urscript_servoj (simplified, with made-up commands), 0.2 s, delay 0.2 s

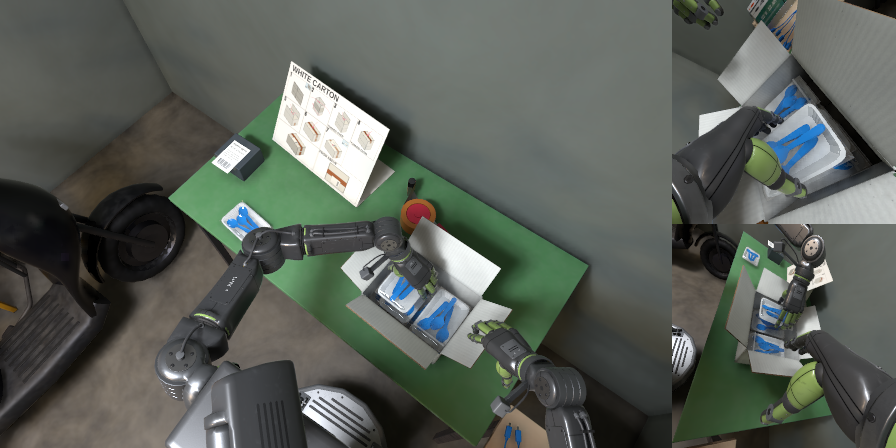R joints 90 78 -83 113 110 -62 -28, 417 -275 268, 0 1 -100, 50 87 1, 96, tips 15 -15 122, 21 105 125, 4 109 124, -13 109 120, -28 107 100. L joints 73 14 -77 71 88 -68 -47, 525 -26 139, 12 13 -98, 11 98 15, 96, tips 15 13 122, 21 -105 124, 4 -108 124, -12 -102 122, -28 -101 104. Torso joints 451. Base. Camera 107 -160 1311, 35 30 -89, 55 -84 -7
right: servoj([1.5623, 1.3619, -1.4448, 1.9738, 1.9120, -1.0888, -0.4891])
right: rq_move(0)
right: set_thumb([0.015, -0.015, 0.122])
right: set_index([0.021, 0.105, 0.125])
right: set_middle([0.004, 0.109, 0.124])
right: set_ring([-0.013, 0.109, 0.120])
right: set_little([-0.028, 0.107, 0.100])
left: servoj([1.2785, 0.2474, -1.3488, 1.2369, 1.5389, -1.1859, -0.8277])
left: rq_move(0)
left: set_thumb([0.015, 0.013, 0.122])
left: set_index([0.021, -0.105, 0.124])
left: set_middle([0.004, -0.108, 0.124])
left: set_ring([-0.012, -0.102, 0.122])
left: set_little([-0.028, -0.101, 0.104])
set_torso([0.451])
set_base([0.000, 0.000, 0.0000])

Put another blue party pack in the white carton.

right: set_thumb([0.015, -0.015, 0.121])
right: set_index([0.021, 0.109, 0.122])
right: set_little([-0.029, 0.107, 0.101])
left: servoj([1.2267, 0.2391, -1.3599, 1.2076, 1.5118, -1.1428, -0.8605])
left: rq_move(18)
left: set_thumb([0.015, 0.008, 0.124])
left: set_index([0.021, -0.099, 0.126])
left: set_ring([-0.013, -0.102, 0.122])
set_base([0.000, 0.000, -0.0001])
